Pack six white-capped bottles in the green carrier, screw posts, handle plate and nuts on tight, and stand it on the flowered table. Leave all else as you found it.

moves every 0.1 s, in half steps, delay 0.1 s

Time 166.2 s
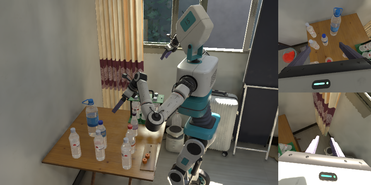C527 R549689787460582541572500569050e576597694 L462702599445582517529500596128e517678522

L492498494502504506460e519500485
L484496493505510512460e535514478
L484496491507512514460e537540488
L484494491507510516460
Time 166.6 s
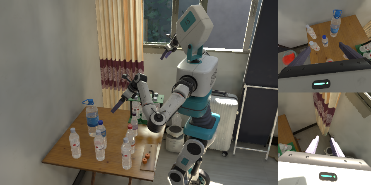C527 R549689787460582541572500569050e576597694 L461701598442579520532499595126e521679519

L481500485505512516460
L481514475505522520464
L492534462501528518500
L518560457488532505500
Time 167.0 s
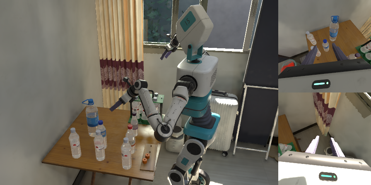C527 R549689787460582541572501569050e576597694 L457703594436569534546500589052e538704522

L542578466476536493500
L559586475471540489500
L565586481471542487500
L569586482471540485500
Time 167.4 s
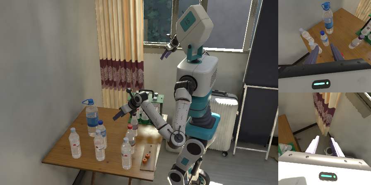C527 R549689787460582541572500569050e576597694 L466720586449577538569511571052e552708521

L571586486471540485500
L573584488471542485500
L573582486471542485500
L571582486471540485500
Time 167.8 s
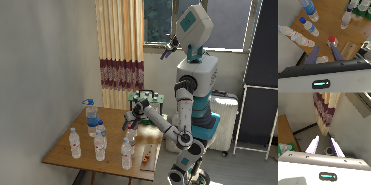C527 R549689787460582541572500569050e576597694 L480737584467588534587515547052e558706519

L571582484471540485500
L569582484471540485500
L569582484471540485500
L567582484471540485500
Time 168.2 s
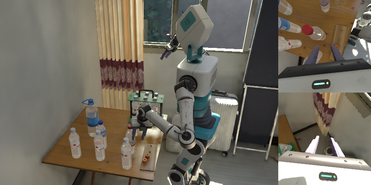C527 R549689787460582541572500569050e575597694 L496755580485597521598512515052e560701515

L557578485473538487500e453468488
L541566488477532489500e444474495
L528548491486522493500e456486502
L512524495494510496500e480496503
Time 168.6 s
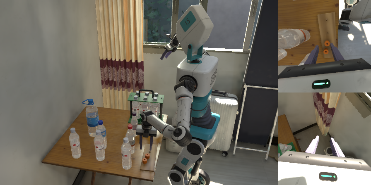C527 R549689787460582541572500569050e575597694 L509772577498600503599502485052e550695513

L504506500
hold
L500500500500500500500
hold
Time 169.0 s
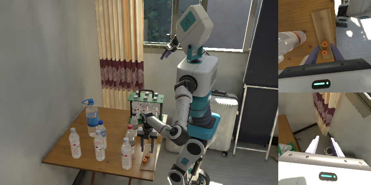C527 R549689787460582541572500569050e575597694 L510775577500600500598500480052e548694513

hold
L502518502
L502538502
L500544502
L500542502
